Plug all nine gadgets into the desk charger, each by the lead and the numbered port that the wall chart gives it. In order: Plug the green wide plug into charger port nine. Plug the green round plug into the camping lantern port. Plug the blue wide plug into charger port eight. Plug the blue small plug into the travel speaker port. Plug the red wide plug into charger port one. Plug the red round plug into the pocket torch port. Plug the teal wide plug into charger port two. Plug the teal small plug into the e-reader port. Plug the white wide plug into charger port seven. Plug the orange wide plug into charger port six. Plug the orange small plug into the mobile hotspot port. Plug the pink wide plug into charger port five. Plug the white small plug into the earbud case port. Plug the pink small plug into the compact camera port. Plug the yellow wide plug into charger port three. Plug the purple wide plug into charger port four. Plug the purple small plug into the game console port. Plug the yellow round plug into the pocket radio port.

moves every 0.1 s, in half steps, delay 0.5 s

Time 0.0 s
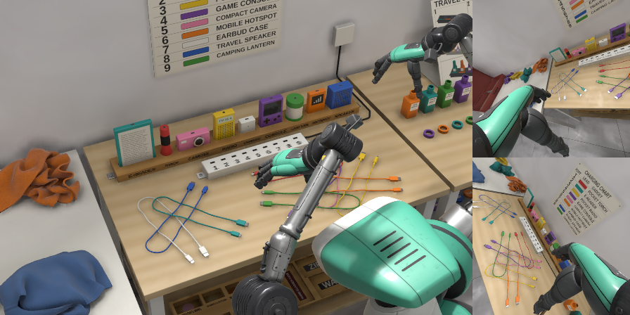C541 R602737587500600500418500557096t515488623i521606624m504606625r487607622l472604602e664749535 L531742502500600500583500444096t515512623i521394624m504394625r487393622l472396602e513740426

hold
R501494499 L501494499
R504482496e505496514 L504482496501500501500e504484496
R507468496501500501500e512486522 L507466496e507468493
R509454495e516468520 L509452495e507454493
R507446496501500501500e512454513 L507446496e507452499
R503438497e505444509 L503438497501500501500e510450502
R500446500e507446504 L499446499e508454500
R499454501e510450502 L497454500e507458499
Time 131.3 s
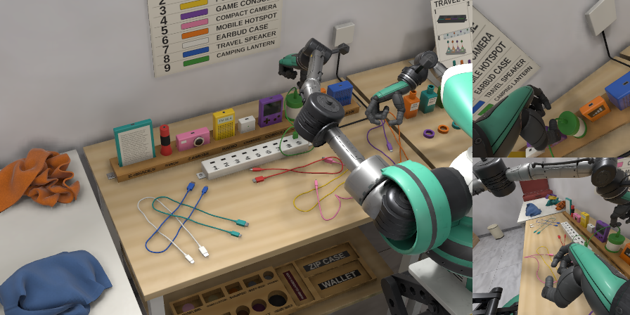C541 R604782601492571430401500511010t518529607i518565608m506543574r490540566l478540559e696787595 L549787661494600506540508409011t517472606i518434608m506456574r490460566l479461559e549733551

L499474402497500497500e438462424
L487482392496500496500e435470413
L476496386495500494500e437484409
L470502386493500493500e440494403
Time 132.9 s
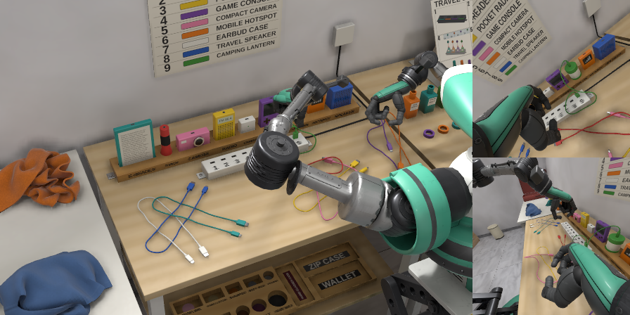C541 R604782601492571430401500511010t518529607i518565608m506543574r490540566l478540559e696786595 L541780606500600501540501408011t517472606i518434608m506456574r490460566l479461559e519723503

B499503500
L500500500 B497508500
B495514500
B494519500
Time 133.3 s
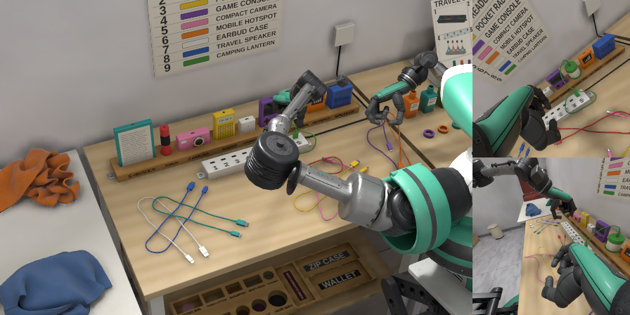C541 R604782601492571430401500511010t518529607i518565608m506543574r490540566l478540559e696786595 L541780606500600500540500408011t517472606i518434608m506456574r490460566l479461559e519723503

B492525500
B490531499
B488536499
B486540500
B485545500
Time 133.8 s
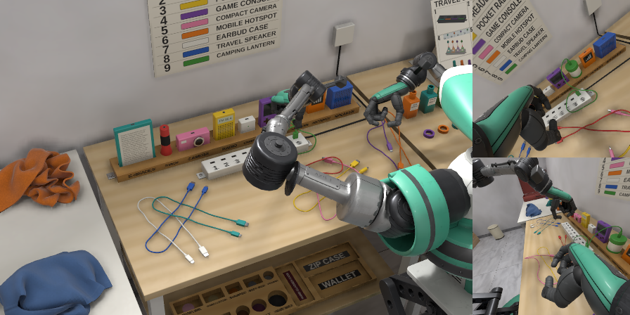C541 R602782599492570430401500511010t518529607i518565608m506543574r490540566l478540559e694786593 L540780604500600500540500408011t517472606i518434608m506456574r490460566l479461559e517723501

B484549499
B483552499
B481554500
B481556500
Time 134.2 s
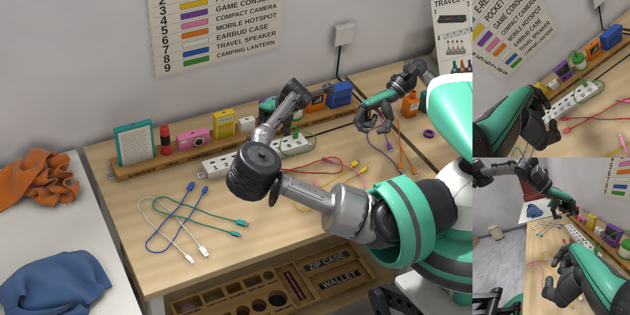C541 R593782591492571430401500512010t518529607i518565608m506543574r490540566l478540559e685786585 L530780596500600500540500408011t517472606i518434608m506456574r490460566l479461559e508723493

B481557499
B481558499
B480559499
B480558500
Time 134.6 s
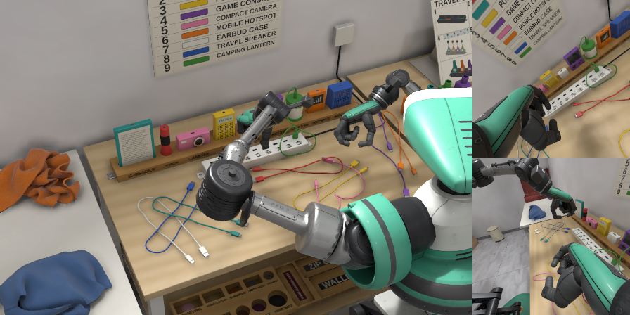C541 R577782577492571430401500512010t518529607i518565608m506543574r490540566l478540559e670786571 L515780582500600500540500408011t517472606i518434608m506456574r490460566l479461559e493723479

B481557500
B482555499
B482553499
B483550499
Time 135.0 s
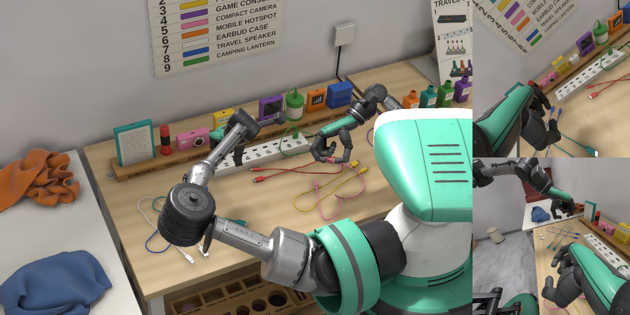C541 R560782561492571430401500512010t518529607i518565608m506543574r490540566l478540559e652786554 L497780566500600500540500408011t517472606i518434608m506456574r490460566l479461559e474723463

B485546500
B486542500
B487538500
B489533499
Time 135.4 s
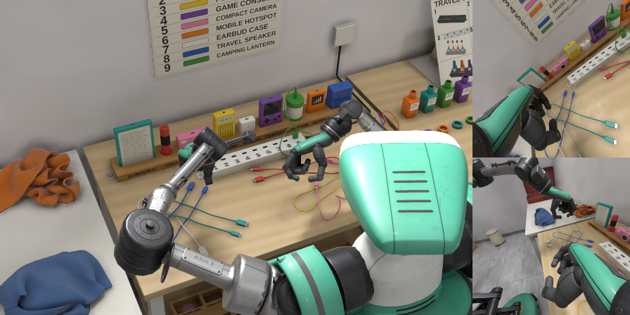C541 R541782544492571430401500512010t518529607i518565608m506543574r490540566l478540559e634786538 L479779549500600500540500408011t517472606i518434608m506456574r490460566l479461559e456723447

B491527499
B492522500
B494517500
B497511500
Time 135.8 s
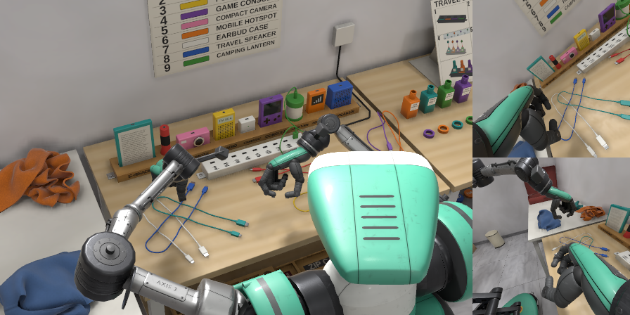C541 R526782530492571430401500512010t518529607i518565608m506543574r490540566l478540559e619786524 L464780536500600500540500408011t517472606i518434608m506456574r490460566l479461559e441723434

hold
hold
hold
hold
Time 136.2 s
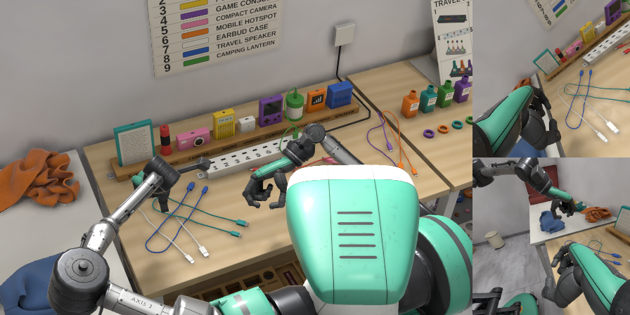C541 R517782522492571430401500512010t518529607i518565608m506543574r490540566l478540559e610786516 L455780528500600500539500408011t517472606i518434608m506456574r490460566l479461559e432723425

hold
hold
hold
hold
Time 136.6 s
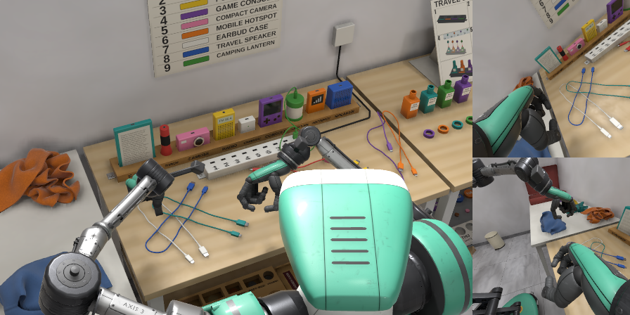C541 R515782520492571430401500512010t518529607i518565608m506543574r490540566l478540559e607786514 L453780526500600500540500408011t517472606i518434608m506456574r490460566l479461559e430723424

R507498507503506497500t499498500i499502500 L500504500500504500500t500497500i500503500
R514496517509512495500 L499512499500508500500t500498499i500502499
R524494532515520489500 L496522498500512500500t500495498i500505498m500500498r500500498l500499498
R532494544519528485500 L494530500500518500500t500501500i500501500m500500501r499500500l500499500
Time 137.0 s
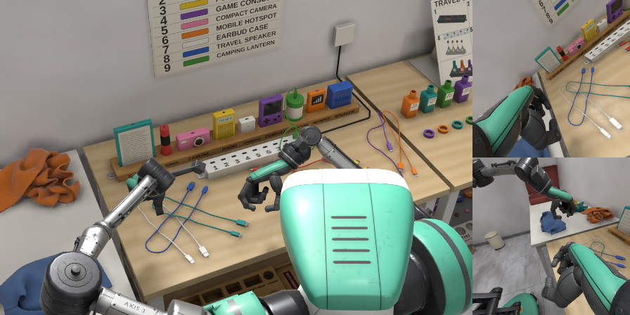C541 R515782520491571430401500512010t518529607i518565608m506543574r490540566l478540559e608786514 L453780526500600500540500408011t517472606i518434608m506456574r490460566l479461559e430723424

R542494557525538483500 L492540500500524500500t500498499i500503499m500500499r500500499l500500499
R547492565529544478500 L492548500500528500500t500501501i500500501m500500501r500500501l500501501
R548490570532546476500 L493550498501530501500t500499500i500502500
R548492570532546476500 L492550500501528501500t500501501i500499501
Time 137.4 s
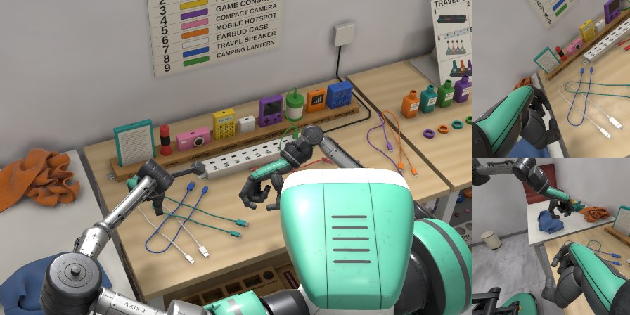C541 R517782522490573432401502516012t517528607i517566608m506544574r490540566l478540559e609786514 L453781526500600500537500407009t517470606i518436608m506456574r490460566l479461559e430724423

R547492568531546477500 L492550500501528499500e496520498
R547492568531546477500 L493552501501526499500e497516503
R547492568532546476500 L496554501501522499500
R546494567532546476500 L496556501500518500500
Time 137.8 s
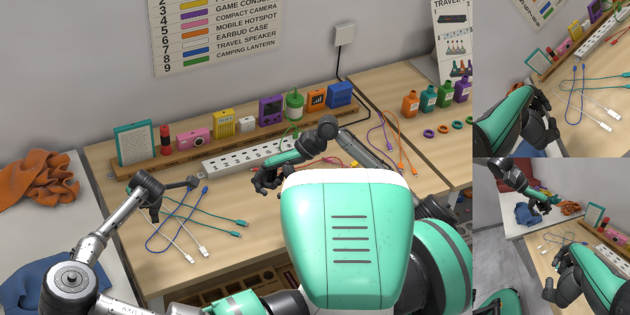C541 R524781534485584448409509541013t517528607i517567608m506544574r490540566l478540559e618781515 L451789526500600499522499402006t517468605i518438607m506457573r490460565l479461559e428728422

R543496561529542478500 L499554501500516500500
R535496552525536483500 L499546501500512500500
R524498538517526486500 L500534500501506499500
R516498523510516490500 L499522501501504499500
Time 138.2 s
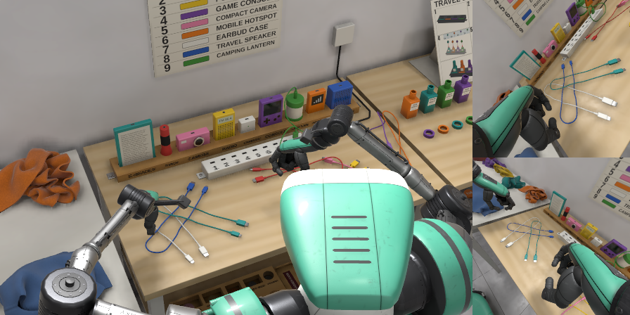C541 R534780549486595472429510569013t517528607i517567608m506544574r490540566l478540559e625774516 L450799526500600500502500400007t517469606i518437608m506457574r490460566l478461559e427732422

R508498512506508495500 L500512500
hold
hold
hold
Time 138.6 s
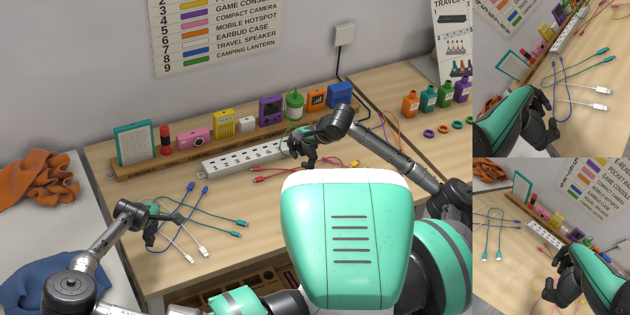C541 R543780563496600494453503588013t517528607i517567608m506544574r490540566l478540559e627769517 L449810527500600500491500400007t517469606i518437608m506457574r490460566l478461559e427736424

hold
hold
R499500499
hold
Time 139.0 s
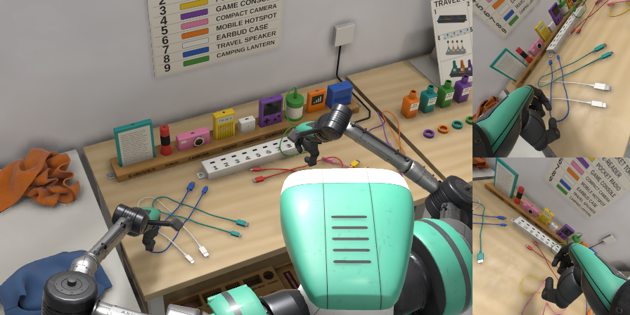C541 R545779566500600500461500592013t517528607i517567608m506544574r490540566l478540559e627769517 L449813527501600500489500401007t517469606i518437608m506457574r490460566l478461559e427738424

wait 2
R501500499 L500506500
L500516500
L501528499
L501536499
L501540499
L501540499
L501532499
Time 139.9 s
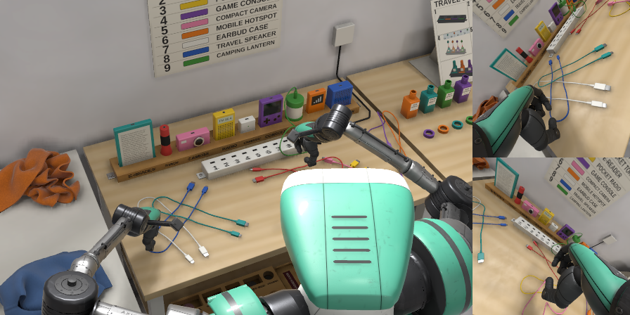C541 R545780566500600500460500592013t517528607i517567608m506544574r490540566l478540559e627769517 L449813527501600500489500401007t517469606i518437608m506457574r490460566l478461559e427738425

L501524499
L500516500e499516499
L500510500e499518499
Le499514499
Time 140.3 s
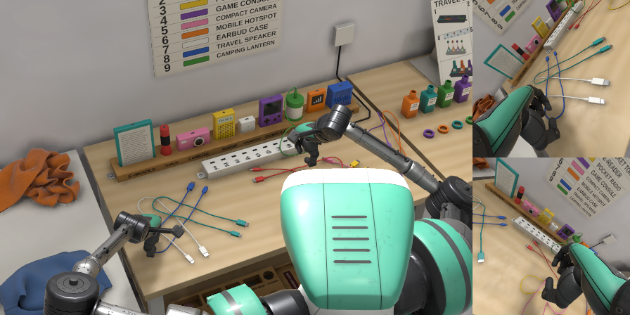C541 R545780566500600500460500592013t517528607i517567608m506544574r490540566l478540559e627769517 L450820527501600500489500401007t517469606i518437608m506457574r490460566l478461559e427740426

L499504499
hold
hold
Lt500497500i500502500
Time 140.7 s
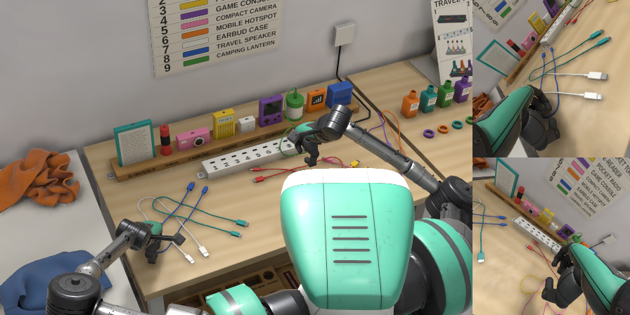C541 R545780566500600500460500592013t517528607i517567608m506544574r490540566l478540559e627769517 L450826527501600500489500401007t517469606i518437608m506457574r490460566l478461559e427743427

Lt500495500i500504500
hold
Li500504501
Li500504501
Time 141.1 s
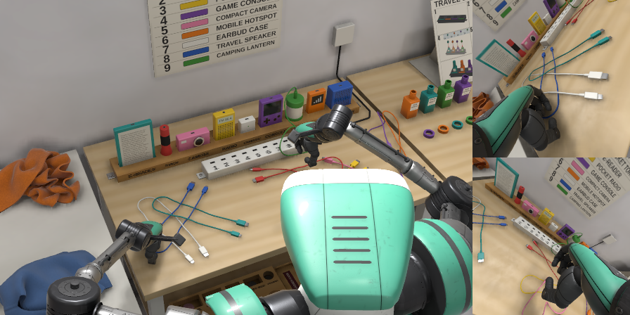C541 R545780566500600500460500592013t517528607i517567608m506544574r490540566l478540559e627769517 L450826527501600501489501401007t517469606i518438607m506457574r490460566l478461559e427744427

L500504497499500501500t500499500i500504500
Lt500498500i501505500
Lt500497500i501505500
hold
Lt500497500i500503500
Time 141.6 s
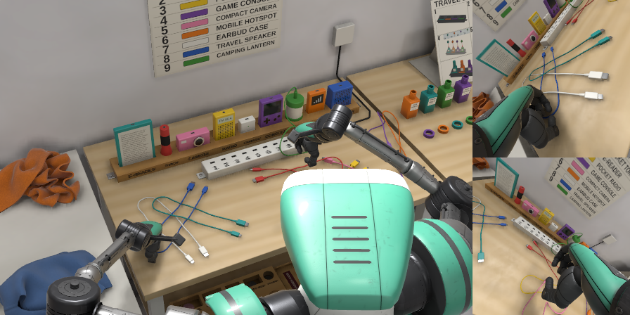C541 R545780566500600500460500592013t517528607i517567608m506544574r490540566l478540559e627769517 L450826527501600501489501401000t518464606i518441607m506457574r490460566l478461559e427744427

Lt500497500i500504500
Lt500496500
Lt500495500i500502500
Lt501496497i501503498
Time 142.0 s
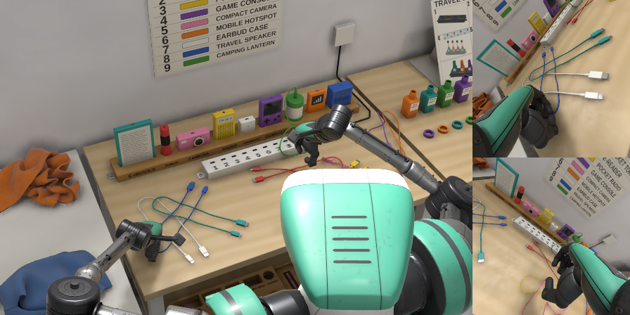C541 R545780566500600500460500592013t517528607i517567608m506544574r490540566l478540559e627769517 L450826527500600501489501401000t518462606i519446607m506457574r490460566l478461559e427744427

Lt501492495i501507495m500500497r500500497l501499498
Lt502490493i502511493
Lm500500497r500500497l501499497
Li502510495m500500497r500500497
Lm500500497r500500497l500500498
Lm500500497r500500497l500500498
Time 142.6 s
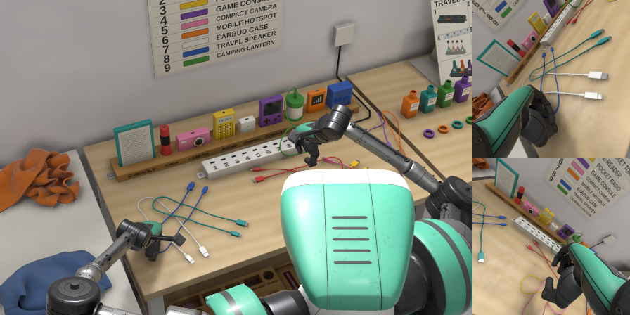C541 R545780566500600500460500592013t517528607i517567608m506544574r490540566l478540559e627769517 L450826527500600501489501401000t517460607i519447608m506457574r490460566l478461559e427744427

Lm500500497r500500497l500500498
Lm500500497l500499498
Lm500500497r500499498l500499498
Lr500499498l500499498
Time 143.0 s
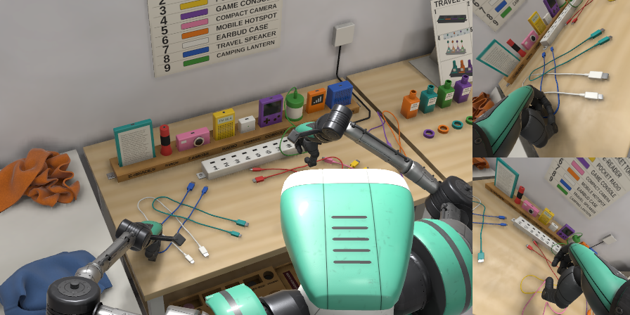C541 R545780566500600500460500592013t517528607i517567608m506544574r490540566l478540559e627769517 L450826527500600501489501401000t517461607i519448608m506457569r490460562l479460556e427744427

Lm500499498
Lr500499499l500499499
Lm500499499l500499499
Lr499499499
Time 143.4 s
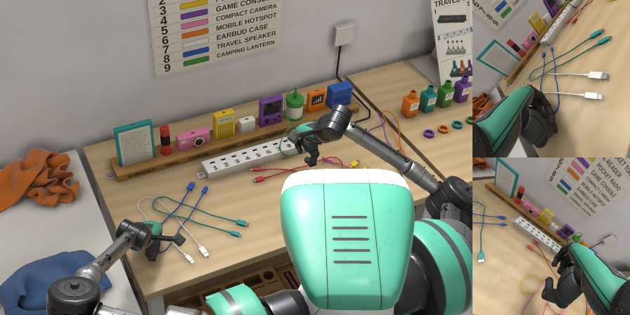C541 R545780566500600500460500592013t517528607i517567608m506544574r490540566l478540559e627769517 L450826527500600501489501401000t517461607i519448608m506457565r490460559l479460553e427744427

Lr499499499
Lt502488492i502511493r499498499
L500500497t502487492i503512493
L500494497i502512492r500499500
L500482500t502486491
L500466503
L504446504t502486491i502512492
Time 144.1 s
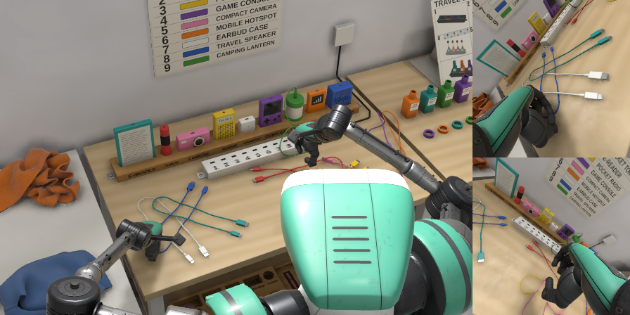C541 R545780566500600500460500592013t517528607i517567608m506544574r490540566l478540559e627769517 L450826527500600501489501401000t517461607i519448608m506455563r490458556l478458551e427744427

L505430506
L505414509e500472492
L505404512e502468493
L507398513e503466494
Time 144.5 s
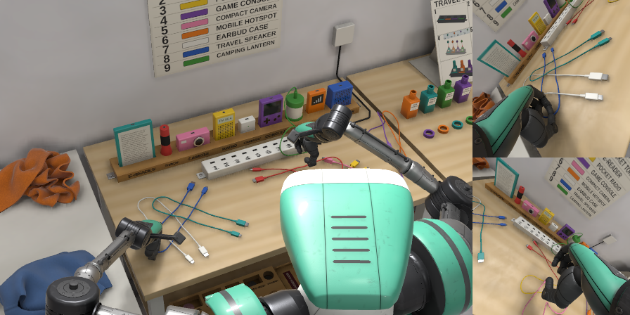C541 R545780566500600500460500592013t517528607i517567608m506544574r490540566l478540559e627769517 L450824527500600500489500401000t518461607i520448608m506455563r490457556l478458551e427744426

L507398513e504468499
L508402514e505468506
L506410516e508472512
L506416519e509474516
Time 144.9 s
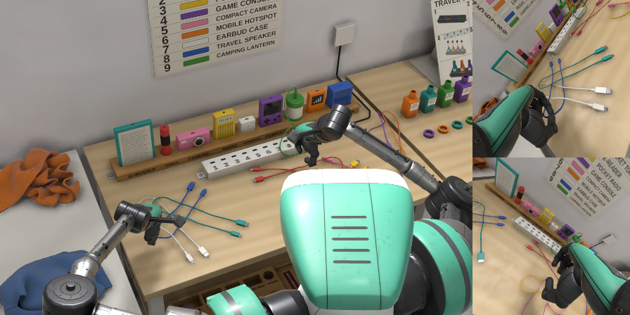C541 R545780566500600500460500592013t517528607i517567608m506544574r490540566l478540559e627769517 L450809528500600500489500401000t517461607i519448608m506455563r490457556l478458551e426740424

L511422520e511474517
L511426520e511476517
L511426520e512476519
L509424522e515470519
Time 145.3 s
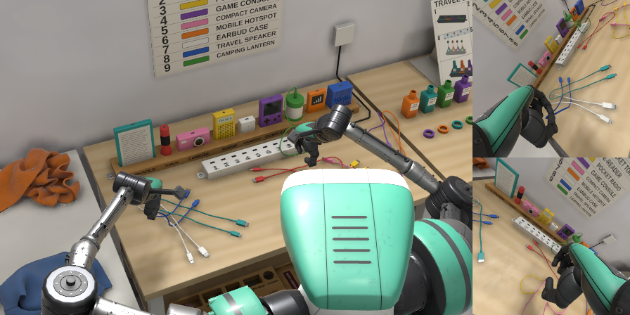C541 R545780566500600500460500592013t517528607i517567608m506544574r490540566l478540559e627769517 L452789531500600500489500401000t517461607i519448608m506455563r490457556l478458551e427733424

L511426520
L509422519
L508418514
L505410512
